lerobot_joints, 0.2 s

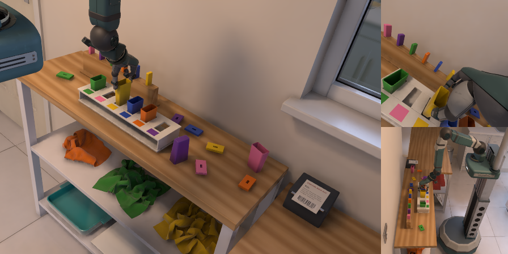R joints -11 63 118 -40 13, 523 109 134, 2 14 -99, 100 0 2, 33, tips 14 13 124, 15 77 125, 7 44 65. Torso joints 936. Camera -194 -680 737, 67 46 -58, 64 -75 15
{"j1.pos": -10.5, "j2.pos": 63.0, "j3.pos": 117.9, "j4.pos": -39.8, "j5.pos": 13.1, "grip.pos": 34, "thumb_x.pos": 14.0, "thumb_y.pos": 13.1, "thumb_z.pos": 124.2, "index_x.pos": 14.9, "index_y.pos": 77.2, "index_z.pos": 125.0, "middle_x.pos": 6.7, "middle_y.pos": 43.9, "middle_z.pos": 65.4, "t1.pos": 935.8}

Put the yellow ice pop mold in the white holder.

{"j1.pos": -10.6, "j2.pos": 66.9, "j3.pos": 115.3, "j4.pos": -41.1, "j5.pos": 13.2, "grip.pos": 18, "thumb_x.pos": 14.1, "thumb_y.pos": 19.0, "thumb_z.pos": 123.6, "index_x.pos": 15.7, "index_y.pos": 71.7, "index_z.pos": 124.4, "middle_x.pos": 6.7, "middle_y.pos": 43.9, "middle_z.pos": 65.3, "t1.pos": 935.8}
